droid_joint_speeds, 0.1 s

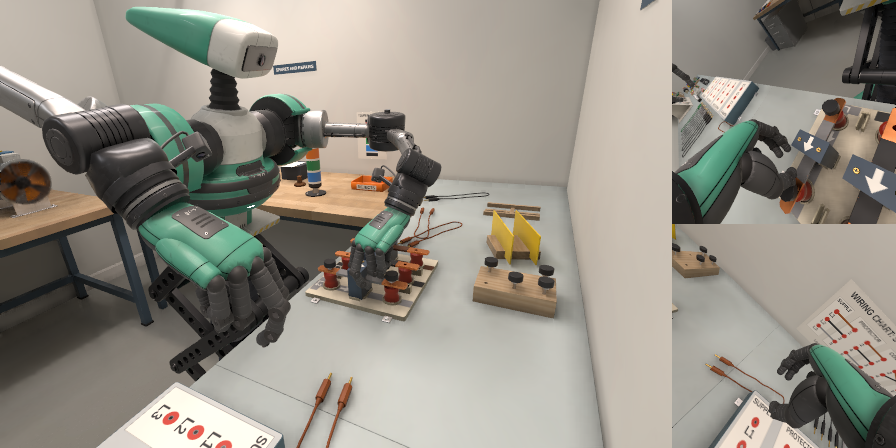R joints 24 131 -25 117 -50 31 172, 457 -411 993, 0 1 -100, 99 16 0, 40, tips 15 19 124, 24 74 125, 6 74 126, -10 41 66, -22 39 60. L joints 98 19 -94 83 119 -67 -64, 455 -68 870, 3 4 -100, 50 86 5, 24, tips 18 -32 123, 24 -71 125, 6 -71 125, -10 -41 66, -21 -39 59. Torso joints 200. Base. Camera 701 -630 1216, -47 81 -36, 88 48 -6

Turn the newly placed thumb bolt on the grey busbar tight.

[-0.02, 0.00, 0.01, -0.01, 0.00, 0.00, 0.01, 0.58, 0.000, 0.000, 0.000, 0.000, 0.000, 0.000, 0.000, 0.000, 0.000, 0.000, 0.000, 0.000, 0.000, 0.000, 0.000, -0.03, -0.05, 0.05, -0.24, 0.03, -0.12, -0.16, 0.65, -0.002, 0.019, 0.000, 0.000, 0.000, 0.000, 0.000, 0.000, 0.000, 0.000, 0.000, 0.000, 0.000, 0.000, 0.000, 0.000, 0.000, 0.000, 0.00]
